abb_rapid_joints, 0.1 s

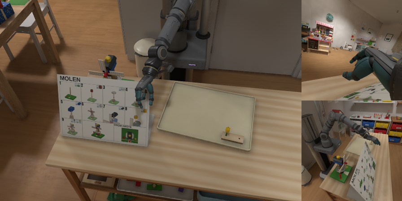R joints -27 32 -42 86 51 7 5, 694 -47 256, 58 21 -79, 68 -65 33, 21, tips 13 16 104, 13 62 105, 6 36 62. Torso joints 497. Base. Camera 1363 127 1055, -65 -15 -75, -17 98 -5
MoveAbsJ [-27.1,32.4,-41.8,85.6,51.2,6.6,4.9], vmax, fine, tool0;
g_MoveTo 20.6;
Set_thumb [12.7,16.1,104.3];
Set_index [12.5,62.2,105.2];
Set_middle [5.6,36.4,61.8];
Set_torso [497.4];
Set_base [0.0,0.0,0.0];

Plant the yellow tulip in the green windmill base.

MoveAbsJ [-52.8,45.4,-66.4,90.2,51.5,6.5,23.8], vmax, fine, tool0;
g_MoveTo 20.8;
Set_thumb [12.5,15.9,104.3];
Set_index [12.5,62.0,105.3];
Set_middle [5.6,36.4,61.9];
Set_base [-0.1,0.0,0.0];
